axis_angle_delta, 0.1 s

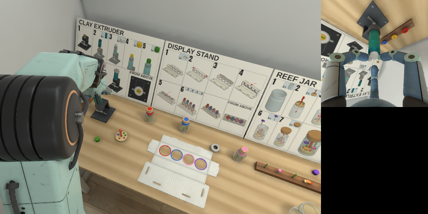R 450 293 146, 33 37 -87, -33 91 25, 30, tips 0 -23 132, 20 11 133, -20 11 132. Base. Camera 42 -145 755, 57 22 -79, 40 -92 4

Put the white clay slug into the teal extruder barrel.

position: 0.0 0.0 -0.2; gripper: 3.0; index: 0.0 0.0 0.0; middle: 0.0 0.0 0.0
